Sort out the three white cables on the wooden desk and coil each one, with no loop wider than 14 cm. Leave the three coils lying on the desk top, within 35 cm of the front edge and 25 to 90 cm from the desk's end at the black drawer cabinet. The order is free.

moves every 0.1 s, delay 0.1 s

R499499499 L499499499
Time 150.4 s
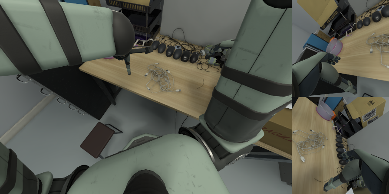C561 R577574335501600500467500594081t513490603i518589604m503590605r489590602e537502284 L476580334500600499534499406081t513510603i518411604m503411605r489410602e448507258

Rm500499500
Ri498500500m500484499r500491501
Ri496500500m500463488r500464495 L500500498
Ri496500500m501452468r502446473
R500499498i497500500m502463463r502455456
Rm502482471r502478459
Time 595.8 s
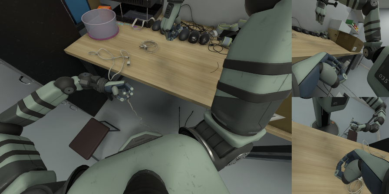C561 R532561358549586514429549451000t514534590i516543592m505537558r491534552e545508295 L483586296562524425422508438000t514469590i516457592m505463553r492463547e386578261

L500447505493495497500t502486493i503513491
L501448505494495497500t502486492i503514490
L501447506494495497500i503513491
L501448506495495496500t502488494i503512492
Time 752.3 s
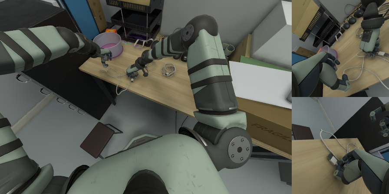C561 R477633362497600500400497508000t515533590i516544592m505538553r492535547e537540322 L446602360501600497478497403022t514485590i513437591m505464562r492466555e419528274

R511490497
R514482496501496500500
R516476495501491500500
R518474494500489500500
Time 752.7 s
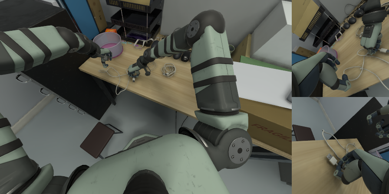C561 R481628361497600501400497504000t515533590i516544592m505538553r492536547e541534320 L446602359501600497478497403022t514485590i513437591m505464562r492466555e419527273

R519475493500488500500
R521479492500486499500
R521484491500483499500
R522488491500482499500
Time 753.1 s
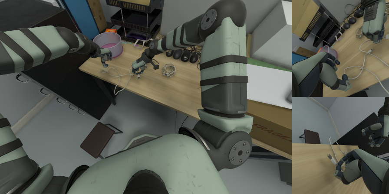C561 R490618358497600500401497485000t515533590i516544592m505538553r492536547e547530317 L446602359501600497478497403022t514485590i513437591m505464562r492466555e419528273

R522489490500482499500
R522490490500483499500
R522490490500483500500
R522490490500483500500
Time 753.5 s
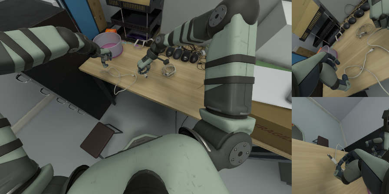C561 R499614354498600500408499460000t515533590i516544592m505538553r492536547e550528316 L446602360501600497478497403022t514485590i513437591m505464562r492466555e419528273

R522490490500482499500
R522491490500482499500
R520492490500484499500
R513494494501490499500
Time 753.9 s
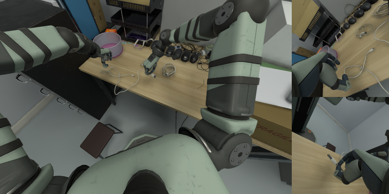C561 R509610350499600500422499438000t515533590i516544592m505538553r492536547e552526315 L446602360501600497478497403022t514485590i513437591m505464562r492466555e419528273

hold
hold
R499500498499500500500
hold
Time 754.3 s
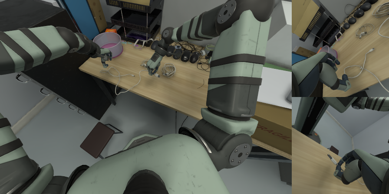C561 R511609350500600500426500433000t515533590i516544592m505538553r492536547e552526315 L446602360501600497478497403022t514485590i513437591m505464562r492466555e419528273

hold
hold
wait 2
R499499498
hold
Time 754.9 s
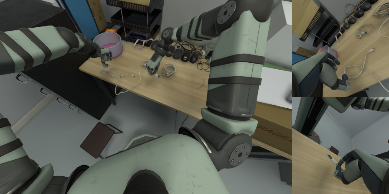C561 R511609349500600500426499433000t515533590i516544592m505538553r492536547e552526315 L446602360500600497478497403022t514485590i513437591m505464562r492466555e419528273

hold
hold
L513510503501503500500t500497500i500503500
L526521506502507500500t500496500i500505500e508517517
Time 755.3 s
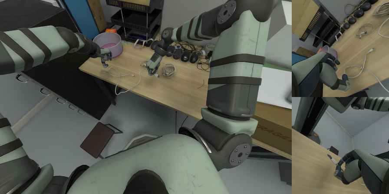C561 R511609349500600500426499433000t515533590i516544592m505538553r492536547e552526314 L446602360500600497478497403022t514485590i513437591m505464562r492466555e419528273

L532526508502508500500
L531525508502508499500t500496500i500504500
L530525508502508499500i500504500
L528524507503508500500
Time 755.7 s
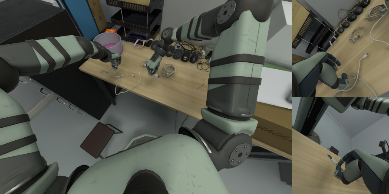C561 R511609349500600500426499433000t515533590i516544592m505538553r492536547e552526314 L460613363501600500466500406015t514481590i514442591m505464562r492466555e425537282

L523523505502505500500t501498500
L519521504501503500500t500501500i500501500
L514520503t501496499i501505499m500500499r500500499
L510518501t500499500i500500501m500500501r500500501
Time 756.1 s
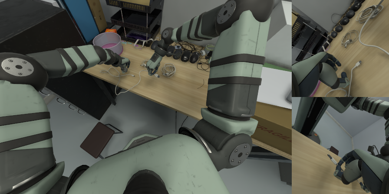C561 R511609349500600500426500433000t515533590i516544592m505538553r492536547e552526314 L470623366501600501459502409013t514479590i514444591m505464562r492466555e431544287

L505511500t500498499i500502499m500499500r499500500
Lt500500501i499498501m500500501r500500501
hold
hold
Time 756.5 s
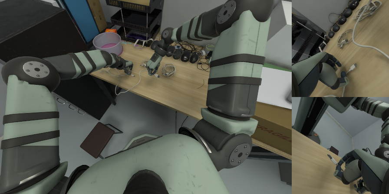C561 R511609349500600500426499433000t515533590i516544592m505538553r492536547e552526314 L472628367501600502459502409010t514477590i514445592m505464563r492466556e432546288

Li500499500
L499500498
L500504497
L501509495
L501511495
L500510497
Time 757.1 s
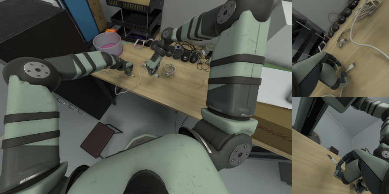C561 R511609349500600500426499433000t515533590i516544592m505538553r492536547e552526314 L472630366501600501459502409011t514477591i514444592m505464563r492466556e432547288

L500509498
L500507498
hold
L499500499
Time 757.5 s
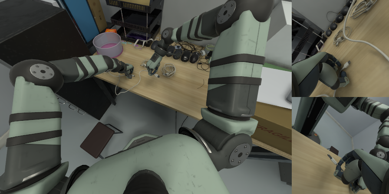C561 R511609349500600500426499433000t515533590i516544592m505538553r492536547e552526314 L472634365501600502459502409011t514477591i514444592m505464563r492466556e432549289

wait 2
Lt500498500i500502500
Lt500495500i500505500
hold
Li500505500
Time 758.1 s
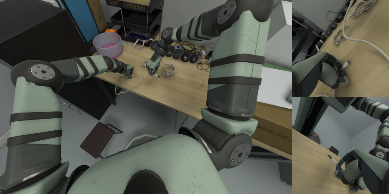C561 R511609349500600500426499433000t515533590i516544592m505538553r492536547e552526314 L472634365501600502459502409005t514473591i515448592m505464563r492466556e432549289

Li501505500
Li501505500
Lt500499500i501505500
Lt500497500i500505500
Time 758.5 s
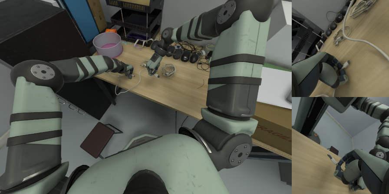C561 R511609349500600500426499433000t515533590i516544592m505538553r492536547e552526314 L472634365501600502459502409001t514472591i516452592m505464563r492466556e432549289

Lt500496499i500505499
Lt500495499
Lt500495500i501505499
Lt501498499i501502499
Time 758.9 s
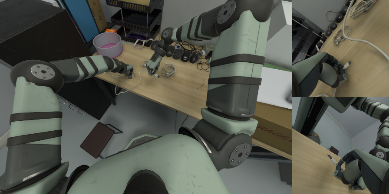C561 R511609349500600500426499433000t515533590i516544592m505538553r492536547e552526314 L472634365501600502459502409000t514469591i516456592m505464563r492466556e432549289

Lt501496497i501505497m500500498r500500498
Lt501495497i501506496m500500497
Lr500500497
Lm500500497
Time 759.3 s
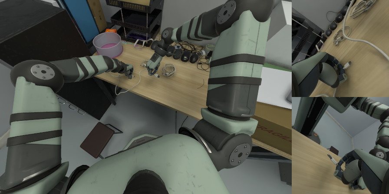C561 R511609349500600500426499433000t515533590i516544592m505538553r492536547e552526314 L472634365501600502459502409000t515469591i516457592m505464560r492466553e432549289

Lr500500498
Lm500500498r500499498
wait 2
R504499497501496500500 L498491498499500497500
R510498495501493500500 L497483498498499494500
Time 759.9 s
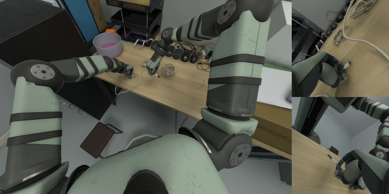C561 R511609349500600500426500432000t515533590i516544592m505538553r492536547e552526314 L472634365501600501459502409000t515469591i516457592m505464558r492465551e432549289

R512497494500492500500 L496478498497498491500
R512497494500492500500 L495476497496498490500
R513498495500491500500 L493474498495497487500
R513498494500491500500 L493472498495495484500
